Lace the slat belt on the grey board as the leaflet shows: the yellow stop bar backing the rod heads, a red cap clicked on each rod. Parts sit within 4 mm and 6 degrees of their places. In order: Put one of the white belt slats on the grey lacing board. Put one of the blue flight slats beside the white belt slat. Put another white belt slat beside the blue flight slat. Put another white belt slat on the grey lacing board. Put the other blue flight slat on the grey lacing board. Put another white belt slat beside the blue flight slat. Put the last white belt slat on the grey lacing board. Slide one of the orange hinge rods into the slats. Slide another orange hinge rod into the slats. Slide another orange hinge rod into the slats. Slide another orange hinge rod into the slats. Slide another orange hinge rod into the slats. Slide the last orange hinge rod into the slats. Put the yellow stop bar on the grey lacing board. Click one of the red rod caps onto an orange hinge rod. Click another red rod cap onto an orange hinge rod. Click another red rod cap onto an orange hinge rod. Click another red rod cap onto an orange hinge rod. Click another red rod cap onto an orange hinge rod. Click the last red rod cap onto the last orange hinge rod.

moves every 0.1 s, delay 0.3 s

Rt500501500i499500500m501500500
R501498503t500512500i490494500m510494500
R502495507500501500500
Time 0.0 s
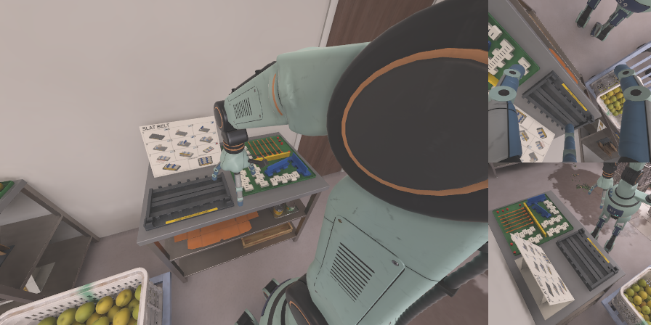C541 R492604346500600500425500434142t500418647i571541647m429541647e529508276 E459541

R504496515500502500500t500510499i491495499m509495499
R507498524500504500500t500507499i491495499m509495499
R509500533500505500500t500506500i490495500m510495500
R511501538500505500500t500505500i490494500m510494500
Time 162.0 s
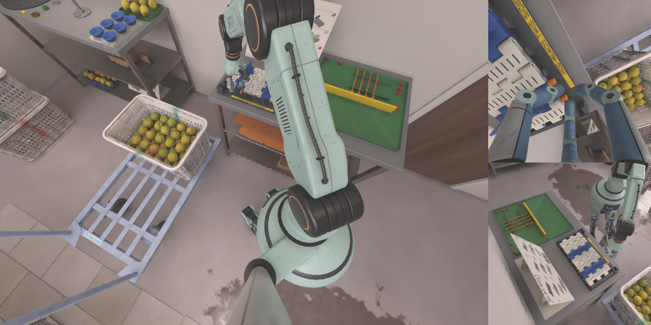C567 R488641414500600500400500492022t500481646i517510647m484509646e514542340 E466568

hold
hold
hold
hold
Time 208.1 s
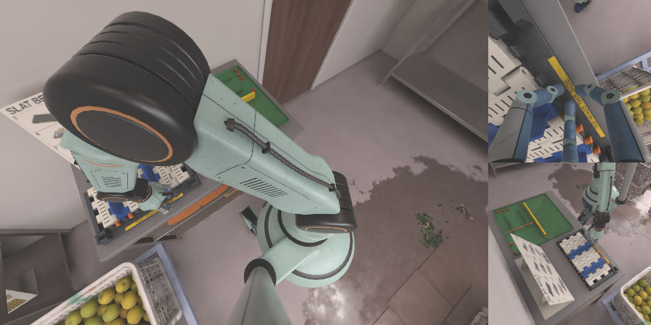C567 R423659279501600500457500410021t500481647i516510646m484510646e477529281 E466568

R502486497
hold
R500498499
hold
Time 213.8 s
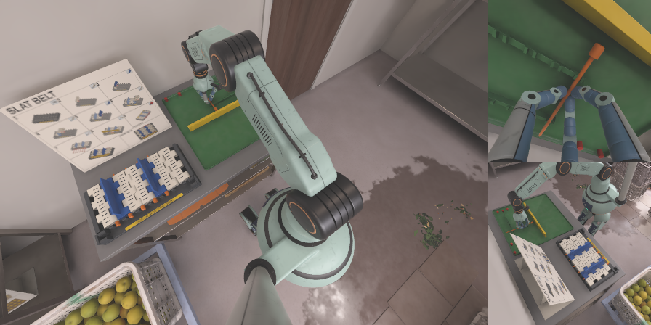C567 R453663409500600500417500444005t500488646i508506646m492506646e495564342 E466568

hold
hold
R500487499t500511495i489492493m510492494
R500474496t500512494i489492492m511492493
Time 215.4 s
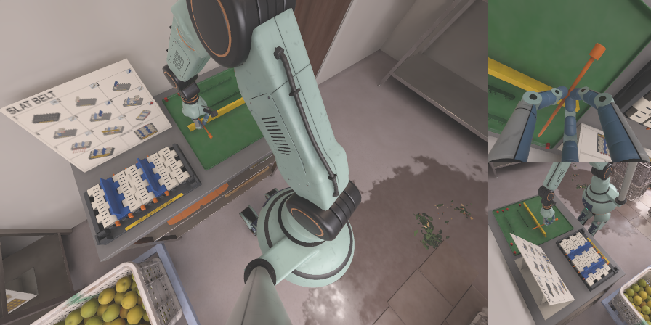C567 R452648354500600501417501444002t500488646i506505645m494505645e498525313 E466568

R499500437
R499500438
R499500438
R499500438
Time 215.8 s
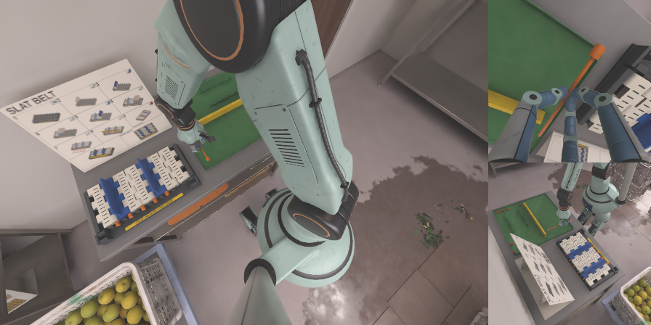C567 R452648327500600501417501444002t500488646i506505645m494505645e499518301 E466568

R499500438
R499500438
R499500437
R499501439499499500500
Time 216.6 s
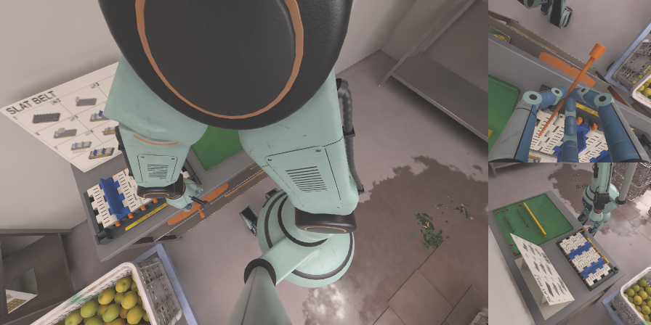C567 R452650275500600501417501444002t500488646i506505645m494505645e496513280 E466568

R499516497
R499507499499500500500
hold
R500501500
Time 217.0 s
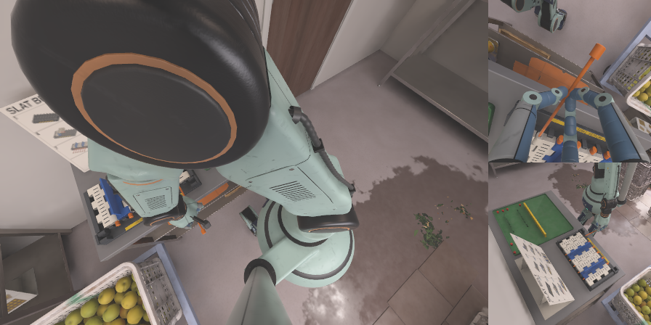C567 R452659266501600500417501444002t500488646i506505645m494505645e488518276 E466568

hold
hold
R496500504
R493501507499499500500
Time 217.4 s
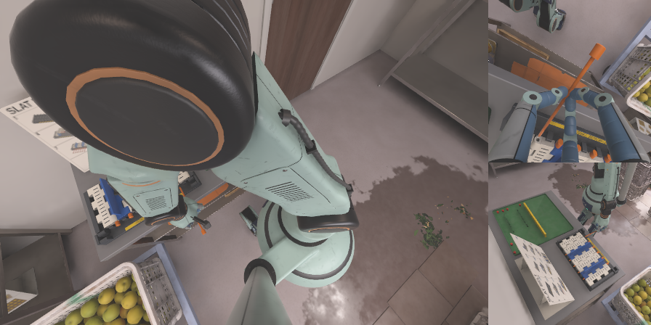C567 R451659266501600500417500444002t500488646i506505645m494505645e487519276 E466568

R493501509
R495501508
R497500505
hold
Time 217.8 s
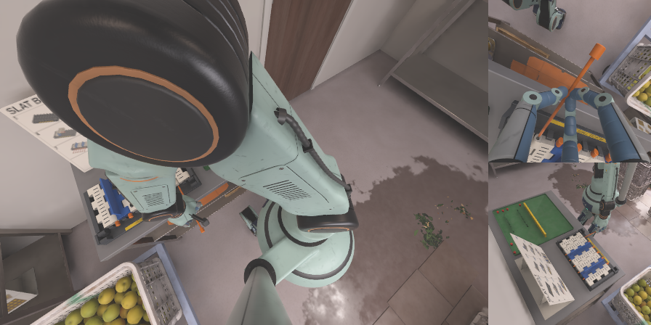C567 R449659269501600499418500443002t500488646i506505645m494505645e487519278 E466568

hold
hold
R495500507
R491500514
R488500517
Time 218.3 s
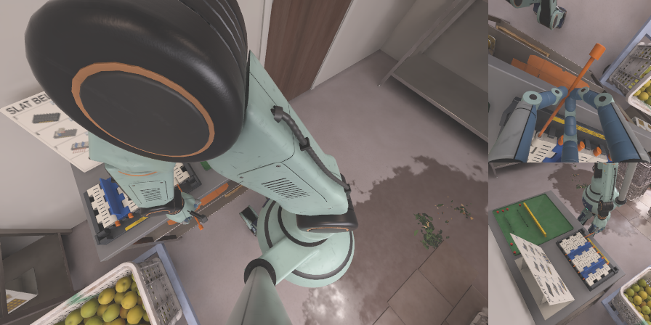C567 R448659270501600499418500443002t500488646i506505645m494505645e486520279 E466568

R487500518
R487500518
R488500518
R488500518
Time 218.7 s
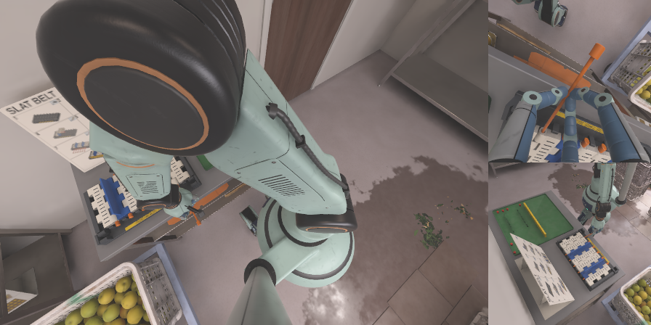C567 R444659276501600499418500443002t500488646i506505645m494505645e485521282 E466568

R490500516501500500500
R494500509
hold
R500500500
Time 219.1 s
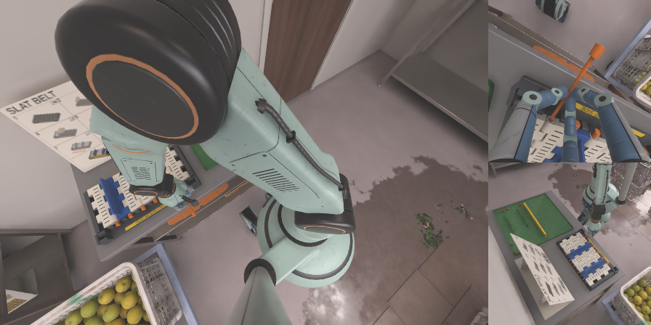C567 R439659284501600499418500443002t500488646i506505645m494505645e484523285 E466568

hold
Rt500509496i491494495m508494495
Rt500503498i497498498m503498498
R500500499t500499500i501501500m499501500
Rt500497500i503502500m497501500
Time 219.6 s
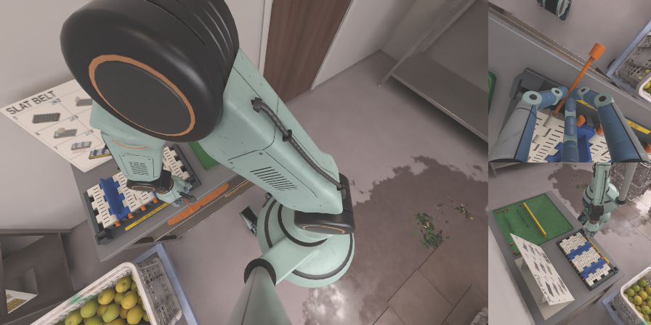C567 R438659285501600499418500443002t500488646i506505645m494505645e483523285 E466568

R501498499t500495500i504502500m496502500
R503490496500498500500t500494500i507503501m492503501
R506482490500495500500t500496500i507502501
R513486476500486500500
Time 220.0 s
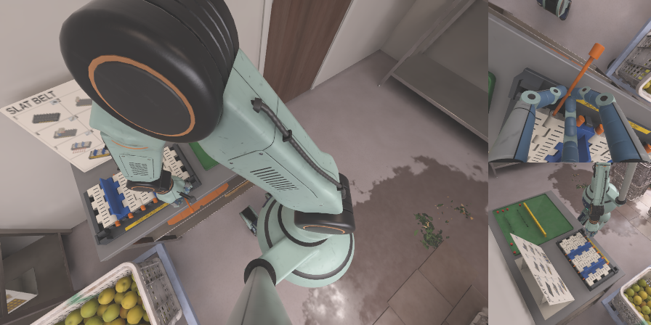C567 R439659285501600499418500443011t500484647i509507645m491507645e484523285 E466568

R519494461500476500500m497501501
R522498455500472501500
R522501456500473500500i501501500
R515510471500481500500
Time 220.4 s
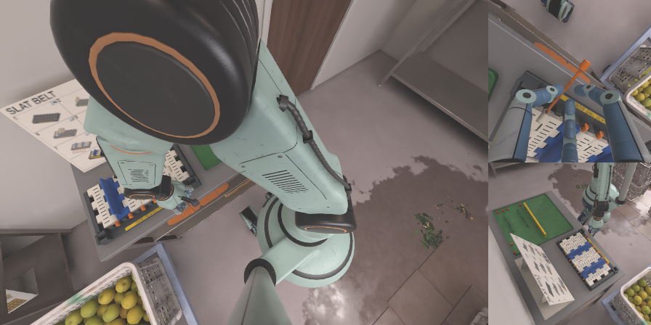C567 R444654275501600500432500427020t500481647i515509646m485509646e489518280 E466568

R506517488500489500500
R494513508
R485505522499499500500
R482500528
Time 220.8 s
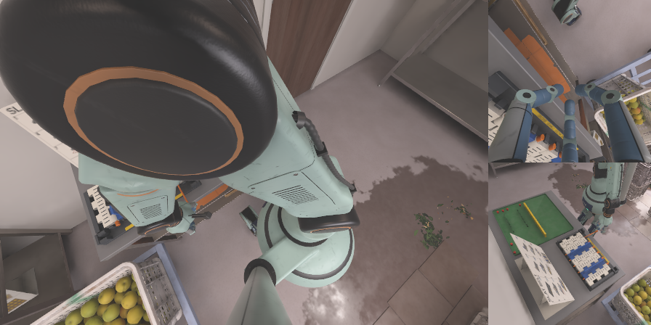C567 R450657262500600501456501410022t500481647i516510646m484509647e488518274 E466568

R481500529
R480500528
R480500527
R483500525
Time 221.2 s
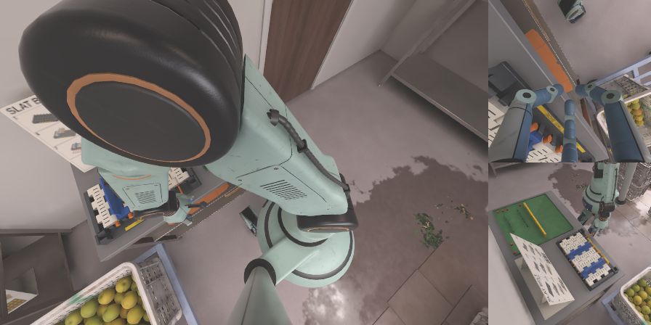C567 R442659274500600500457500410022t500481647i516510646m484509647e485521279 E466568

R486500521
R490500515
R493500510
R497500505
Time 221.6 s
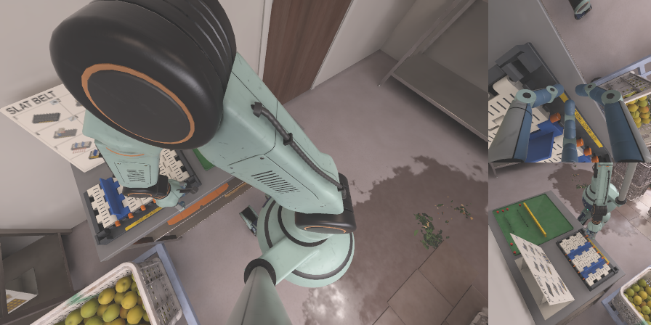C567 R435659283500600500457500410022t500481647i516510646m484509647e483524284 E466568

R499499501
R501494498
R503489496
R503487496
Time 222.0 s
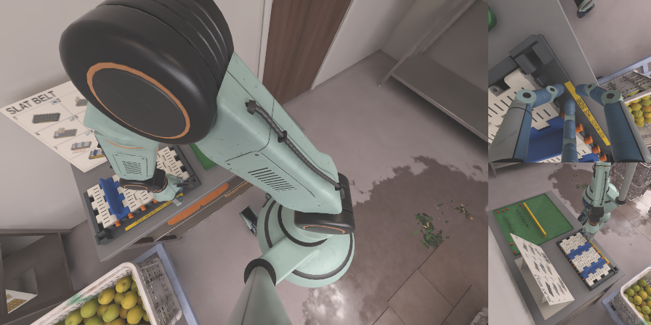C567 R433658286500600500457500410022t500481647i516510646m484509647e482524285 E466568

R502487497
R501492498
hold
hold
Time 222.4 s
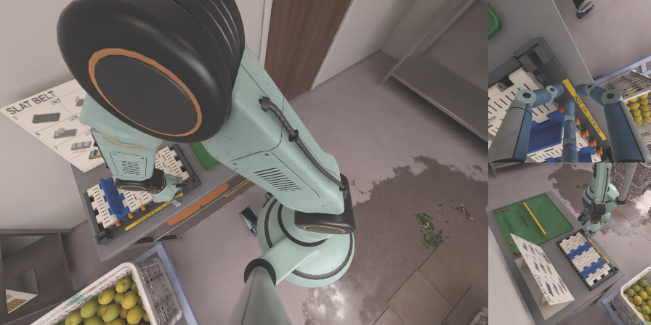C567 R435653284500600500457500410022t500481647i516510646m484509647e486521284 E466568

R501488504500501500500t500494500i506503500m494503500
R504478511500503500500t500492500i507504500m493504500
R511482529500508500500
R516491548500513499500
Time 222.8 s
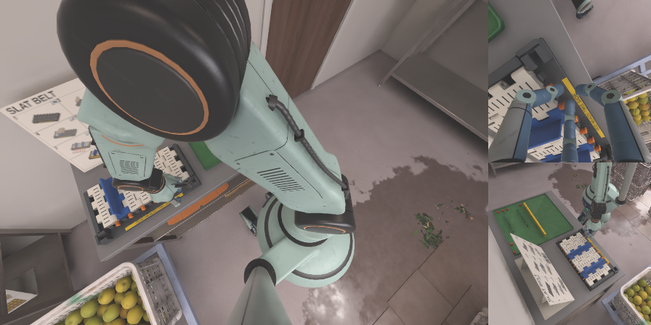C567 R435649286500600500456500410028t500478647i518511646m481511647e488520284 E466568

R519497557500516499500
R520499560500517500500
R521500559501516500500
R521500559501516500500
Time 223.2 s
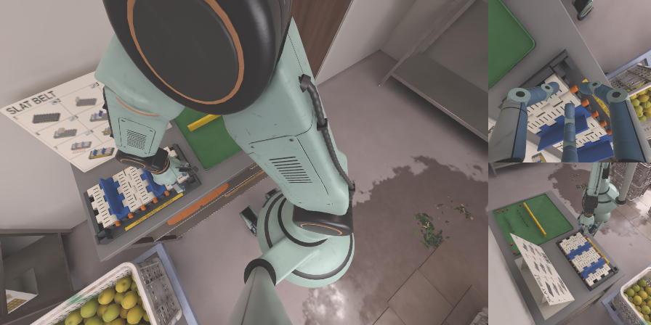C567 R441646303500600500441500419037t500473647i523514646m477513647e495517291 E466568

R521500559501517500500
R521500561501517499500
R520500559501516499500
R520500559501516500500
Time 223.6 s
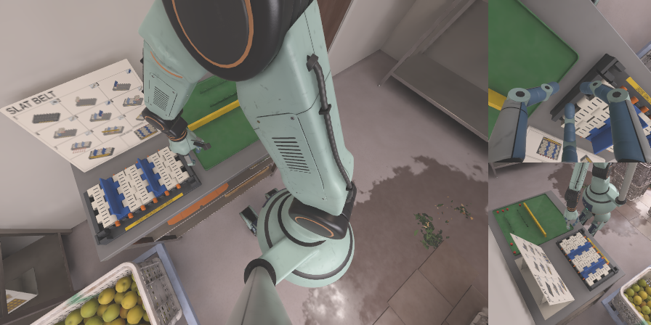C567 R451645332500600500421499439038t500473647i523514646m477513647e500518301 E466568

R521500559501517500500
R522500561501517500500
R521501560501516500500
R520501559501516499500
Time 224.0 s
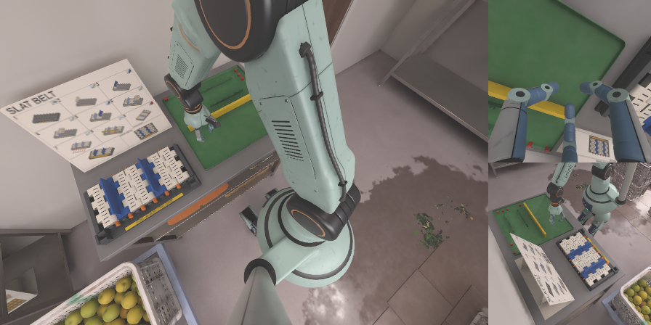C567 R459645355500600500410500457038t500473647i523514646m477513647e503521312 E466568

R520500558501516499500
R519501554501515500500
R514506539501511500500
R508510524501507500500
